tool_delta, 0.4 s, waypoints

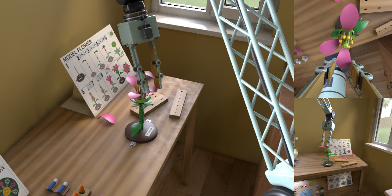R 24 669 1061, 24 91 -33, 81 1 59, 44. Base. Camera 943, 1 57 82, 100 -1 0

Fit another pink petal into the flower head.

R504499506500500500491 B500500500
